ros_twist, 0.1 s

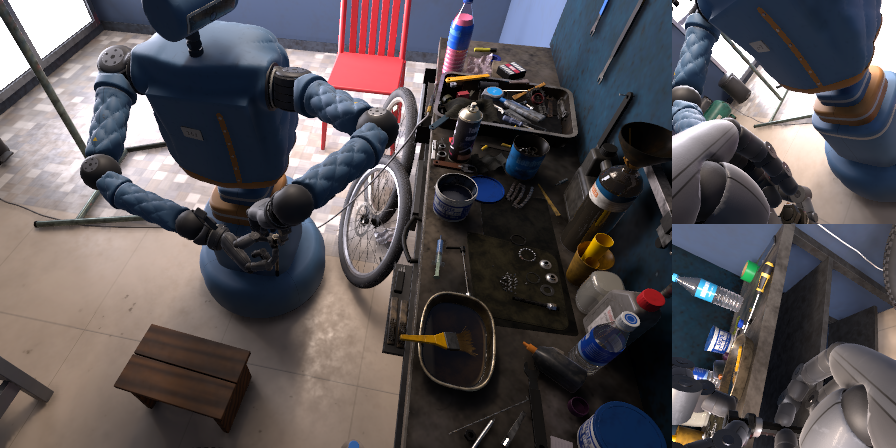R 506 312 88, -42 91 3, 81 39 -44, 0, tips 17 36 107, 24 52 109, 6 45 63, -14 43 56. L 506 309 143, 0 -1 -100, 57 82 -1, 24, tips 16 -26 124, 25 -67 125, 6 -67 124, -13 -41 66. Camera 1057 563 876, -63 -13 -76, -20 98 0

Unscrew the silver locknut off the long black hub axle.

right_twist: {linear: {x: 0.000, y: 0.000, z: 0.000}, angular: {x: 0.00, y: 0.00, z: 0.00}}
right_gripper: {position: 0.000}
right_thumb: {thumb_x: 0.000, thumb_y: 0.000, thumb_z: 0.000}
right_index: {index_x: 0.000, index_y: 0.000, index_z: 0.000}
right_middle: {middle_x: 0.000, middle_y: 0.000, middle_z: 0.000}
right_ring: {ring_x: 0.000, ring_y: 0.000, ring_z: 0.000}
left_twist: {linear: {x: -0.001, y: -0.005, z: -0.005}, angular: {x: -0.02, y: 0.01, z: -1.93}}
left_gripper: {position: 0.025}
left_thumb: {thumb_x: 0.000, thumb_y: 0.000, thumb_z: 0.000}
left_index: {index_x: 0.000, index_y: 0.000, index_z: 0.000}
left_middle: {middle_x: 0.000, middle_y: 0.000, middle_z: 0.000}
left_ring: {ring_x: 0.000, ring_y: 0.000, ring_z: 0.000}
